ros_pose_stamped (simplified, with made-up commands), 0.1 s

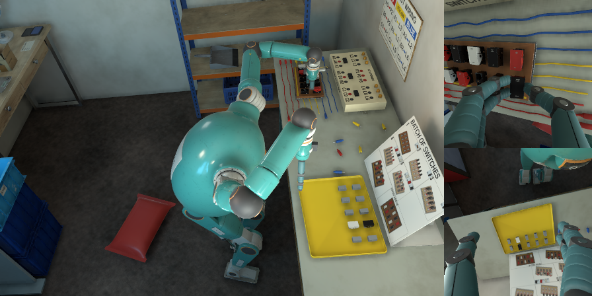R 320 -190 1153, 0 0 -100, 0 100 0, 126, tips 0 -75 146, 12 74 147, -12 74 147. L 346 566 904, -3 26 -97, 11 -96 -26, 17, tips 0 16 144, 12 -18 146, -12 -18 146. Base. Camera 315 -1017 2188, -20 64 -74, 98 17 -12
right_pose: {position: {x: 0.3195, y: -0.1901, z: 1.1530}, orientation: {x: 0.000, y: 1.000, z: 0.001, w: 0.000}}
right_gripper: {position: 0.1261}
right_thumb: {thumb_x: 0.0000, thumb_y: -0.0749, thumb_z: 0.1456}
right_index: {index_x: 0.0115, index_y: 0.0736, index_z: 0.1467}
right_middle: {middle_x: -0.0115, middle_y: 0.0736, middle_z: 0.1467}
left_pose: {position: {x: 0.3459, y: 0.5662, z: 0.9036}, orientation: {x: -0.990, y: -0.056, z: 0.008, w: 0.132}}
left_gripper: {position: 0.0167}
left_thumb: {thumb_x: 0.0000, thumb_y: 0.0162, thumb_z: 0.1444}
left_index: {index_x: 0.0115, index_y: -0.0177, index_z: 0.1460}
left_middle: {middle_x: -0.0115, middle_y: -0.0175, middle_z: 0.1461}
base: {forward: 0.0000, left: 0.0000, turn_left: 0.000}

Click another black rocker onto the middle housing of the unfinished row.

right_pose: {position: {x: 0.3195, y: -0.1901, z: 1.1532}, orientation: {x: 0.000, y: 1.000, z: 0.000, w: 0.000}}
left_pose: {position: {x: 0.3260, y: 0.6248, z: 0.9037}, orientation: {x: -0.988, y: -0.053, z: 0.010, w: 0.144}}
left_gripper: {position: 0.0018}
left_thumb: {thumb_x: 0.0000, thumb_y: -0.0117, thumb_z: 0.1291}
left_index: {index_x: 0.0115, index_y: 0.0060, index_z: 0.1361}
left_middle: {middle_x: -0.0115, middle_y: 0.0062, middle_z: 0.1362}
